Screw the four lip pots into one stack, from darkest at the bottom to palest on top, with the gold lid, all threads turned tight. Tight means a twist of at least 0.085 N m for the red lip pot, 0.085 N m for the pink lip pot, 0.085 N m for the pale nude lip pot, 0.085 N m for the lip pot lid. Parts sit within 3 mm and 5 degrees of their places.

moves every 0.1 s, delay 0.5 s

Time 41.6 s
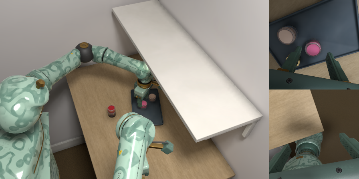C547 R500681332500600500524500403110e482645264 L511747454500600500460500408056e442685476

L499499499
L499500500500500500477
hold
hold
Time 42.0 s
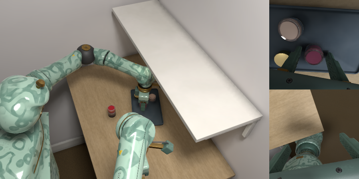C547 R500681332500600500524500403110e482645264 L512754454500600500488500401056e443687475

hold
L499498499500498500500
L494492499500487499500e495490504
L486485498500473499500
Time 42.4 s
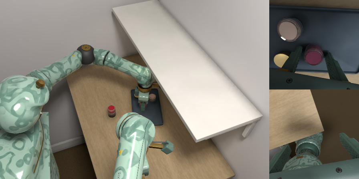C547 R500681332500600500524500403110e482645264 L512754454500600500488500401040e443687475

L476481496500460500500
L468482495500451500500
L461483495500445500500
L457483494500442500500
L456484493500442500500
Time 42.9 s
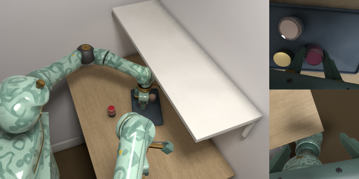C547 R500681332500600500524500403110e482645264 L511753454500600500495501400039e442686476

L458486493500446500500
L463490494500455501500
L470493495500464501500
L482496497500479501500
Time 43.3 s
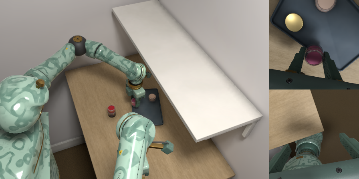C547 R500681332500600500524500403110e482644264 L499746452501600500557500418039e432678482

L493498499500492500500
hold
hold
L496499495500500500500e501496499
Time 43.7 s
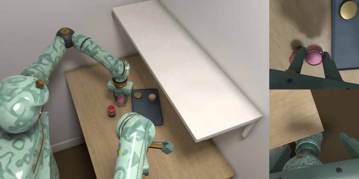C547 R500681332500600500524500403110e482644264 L482741449501600500598499480039e420672487

L491499490e500496499
L488500487500499500500e500497499
L488502486
L490503489
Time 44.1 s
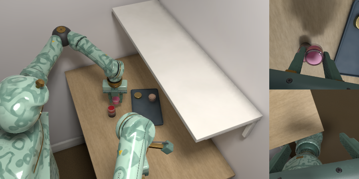C547 R500681332500600500524500403110e482644264 L477740449500600500600500500039e417671488

L494504493
L497505497
L499506499
L499506500
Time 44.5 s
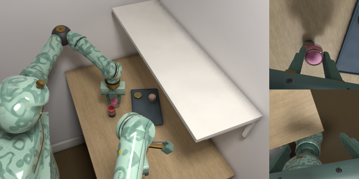C547 R500681332500600500524500403110e482645264 L474740446500600500600500500039e416670488

L499506500500503500500
L499506500500523500500
L499506500500544501500
L499506500500556501500
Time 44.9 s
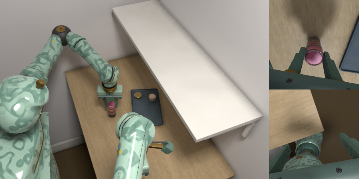C547 R500681332500600500524500403110e482645264 L472742442500600500600500500039e417670488

L499506500500559500500
L499506500500559500500
L499506500500559501500
L499506500500559501500
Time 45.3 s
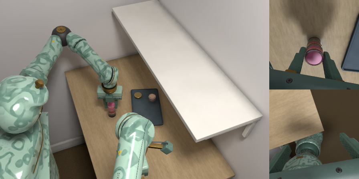C547 R499681331500600500524500403110e482645264 L471743442501600500600499496039e417672488

L499506500499559501500
L499506501499558501500
L499506501499559501500e499507501
L499506500500559500500e499506501
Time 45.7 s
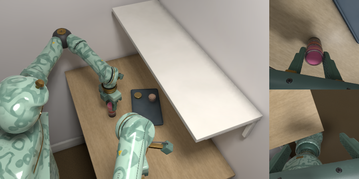C547 R499681331500600500524500403110e482645264 L472743442501600500568500427039e416675489

L499506500500560501500
L499506501499559501500
L499506501499559501500
L498506501500558501500
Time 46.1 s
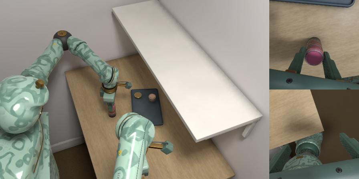C547 R499681331500600500524500403110e482645264 L472743442500600500481500402039e416678489

L499506501500559502500
L499506501500559502500
L499506501500560502500
L498506501500559501500e499506500
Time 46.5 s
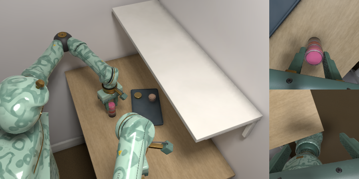C547 R499681331500600500524500403110e482645264 L472743442500600500420501440039e416681489

L499506501500559502500
L499506501500559502500
L499506501500559502500
L498506501500559501500
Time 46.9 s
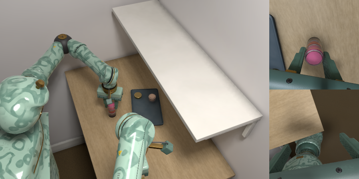C547 R499681331500600500524500403110e482645264 L472743442501600500404501529039e416684490

L499506501501558501500
L499506501501558502500
L499506502501559502500
L499506502501559501500
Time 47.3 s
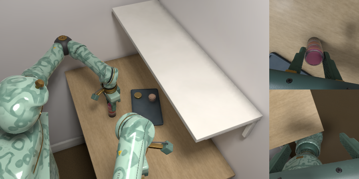C547 R499681331500600500524500403110e482645264 L472743442501600500449501586039e415686490

L499506501501556501500e500505500
L499506502501535501500
L499506501501514501500
L499506502501503501500
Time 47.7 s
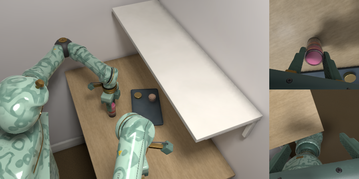C547 R499681331500600500524500403110e482645264 L472743442501600499539500592039e415689490

hold
hold
L499506501501500501517
hold
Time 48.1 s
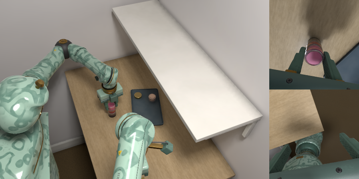C547 R499681331500600500524500403110e482645264 L472743442501600499590499544039e415691489

hold
hold
L499497500500498500500
L499489500500486500500
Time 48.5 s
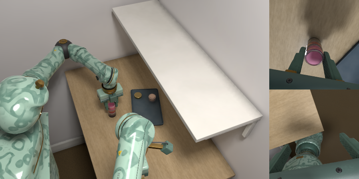C547 R499681331500600500524500403110e482645264 L472743442501600499591499542039e415691489

L499481500500472499500
L501477499500460499500
L505478500500451499500
L513485503500445500500
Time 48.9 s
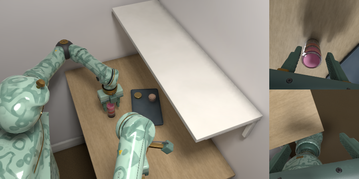C547 R500681332500600500524500403110e482645264 L472745442500600500591500542056e416691489

L522493508500441500500
L530501512501440500500
L535507515501439500500
L538511517501440499500e521495491
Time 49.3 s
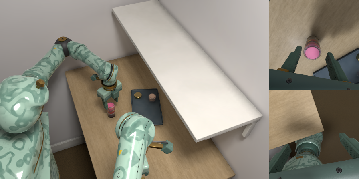C547 R500681332500600500524500403110e482645264 L471738442501600500570500571056e415687490

L540513519501440499500e521496490
L540514519501440499500e523497488
L539514518501440499500
L537513517501440499500
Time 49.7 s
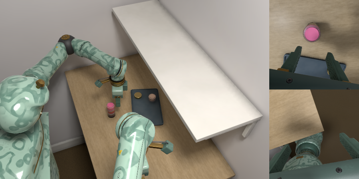C547 R500681332500600500524500403110e482645264 L482735446500600500484500599056e421683488

L535511517501440499500
L532509516501441499500
L529506514502441499500
L525504511502444499500
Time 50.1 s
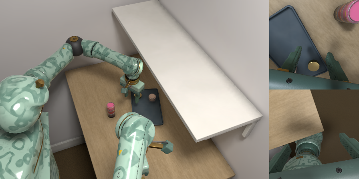C547 R500681332500600500524500403110e482644264 L497740453499600499420500561056e430682483

L521502510501449499500e518495484
L517501508501457499500
L513499506501466500500
L507499503500481500500
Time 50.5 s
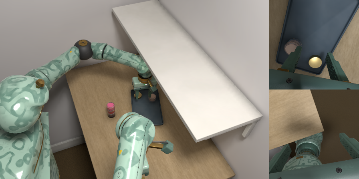C547 R500681332500600500524500403110e482644264 L511745460500600499402499479056e441682477

L501500501500493499500
L499500500
hold
L500500500
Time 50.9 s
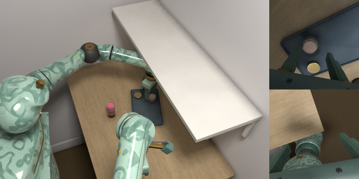C547 R500681332500600500524500403110e482645264 L522746465500600500447500415056e449680470

L501504501500499500500
L502508502500496500500
L502512502500495500500
L501515501500495500500
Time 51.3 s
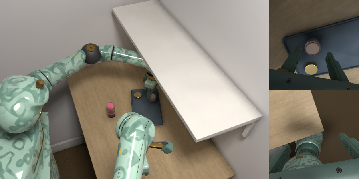C547 R500681332500600500524500403110e482644264 L523746465500600500457500410056e450680468

L500514500500495500500
L499512499500495500500
L499507499
hold
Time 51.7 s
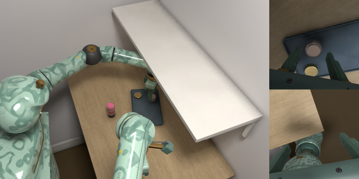C547 R500681332500600500524500403110e482645264 L523747466501600500459500409056e451681468

hold
L499499500500500500477
hold
hold
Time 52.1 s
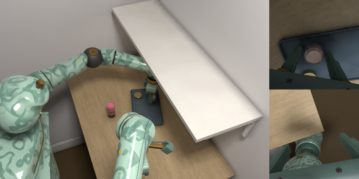C547 R500681332500600500524500403110e482645264 L524754466500600500467500406056e452684467

hold
L499498500501498500500
L494492498501487500500
L486485495500475500500
L475480492500462500500e481474518
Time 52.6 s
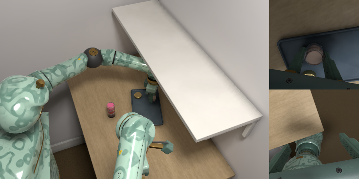C547 R500681332500600500524500403110e482645264 L523754466500600500467500406039e452685467

L466479489500453500500e474470521
L458479486500446500500e469467521
L452479484500442500500
L449480483500440501500e463476519
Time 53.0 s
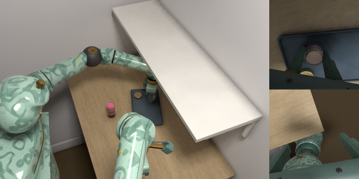C547 R500681332500600500524500403110e482645264 L522752465500600500479501402039e451684468

L448480483500440501500e462488520
L451482484500444501500e463498518
L455484485500448500500e466497514
L461487486500456500500e472493509
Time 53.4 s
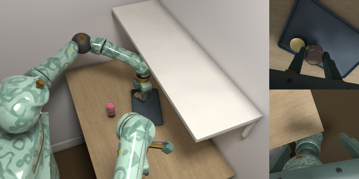C547 R500681332500600500524500403110e482645264 L507744461501600500546500411039e440672476

L469490489500466501500e480493505
L482495493500480501500
L493498497
hold
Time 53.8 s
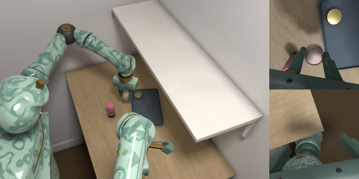C547 R500681332500600500524500403110e482645264 L489737455501600500594499465039e424665484

hold
L496500494500502500500
L492500487500504500500
L489499483500506500500
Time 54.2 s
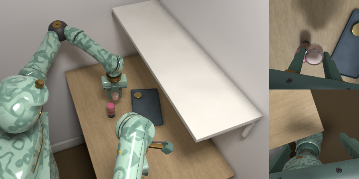C547 R499681332500600500524500403110e482645264 L476733450500600500599500514039e415663487

L489499482500506500500
L491501486500505500500
L494503491
L497505496499502500500
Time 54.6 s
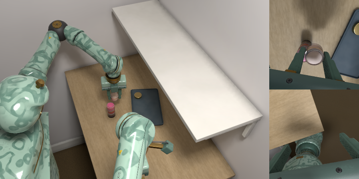C547 R500681332500600500524500403110e482644264 L475733448500600500599500513039e415663487

L499506499
L500506500500500500500
L500506500500503500500
L499504500500522500500
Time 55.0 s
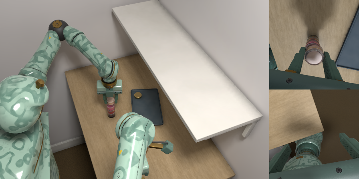C547 R500681332500600500524500403110e482644264 L471734442500600500600500506039e415662486

L498505500500542500500
L498505500500553501500
L499505501500555501500
L499505501500556501500
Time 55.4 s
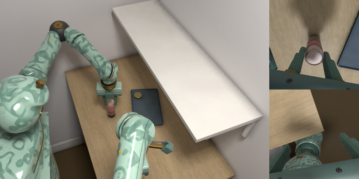C547 R500681332500600500524500403110e482644264 L471736442500600500600500504039e416663486

L499505502500556501500
L499505502500556501500
L499505502500556500500
L499504502500556500500
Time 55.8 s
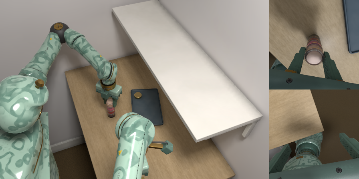C547 R499681331500600500524500403110e482645264 L471736441501600500590499457039e416666487

L499504502500556500500
L499504502501555501500e502506500
L500504502501555500500e500505501
L500504502500556500500
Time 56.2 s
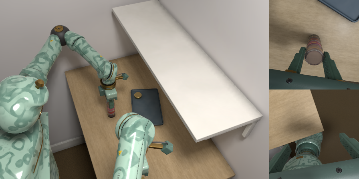C547 R499681331500600500524500403110e482645264 L471736442500600500523500403039e415671488

L500504502500556500500
L500504502500556500500
L500504502500556500500
L500504502500556500500
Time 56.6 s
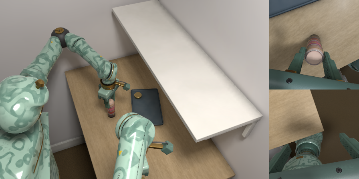C547 R500681331500600500524500403110e482645264 L471736442500600500446500416039e415674489

L500504502500556500500
L501504501500556501500
L501504501501556501500
L500504501500556500500e500506500
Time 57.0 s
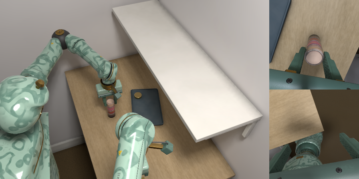C547 R499681331500600500524500403110e482645264 L471736442500600500402500480039e415677489

L500504501500557500500e500506500
L500504501500556501500e501507500
L500504500500556501500e501508500
L500504500500555501500
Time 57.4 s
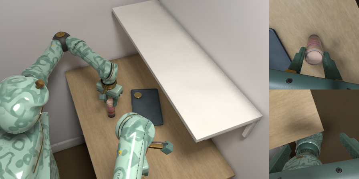C547 R499681331500600500524500403110e482645264 L471737442500600500417500556039e415680490

L500504500500556501500
L499504500500556501500
L499504500500557501500
L499504500500556501500
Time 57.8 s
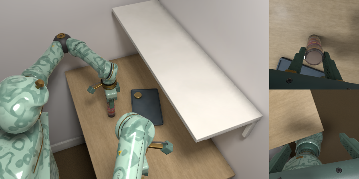C547 R499681331500600500524500403110e482645264 L471737442500600500482500598039e415682490

L499504500500552501500
L499504500500534501500
L499504500501514501500
hold
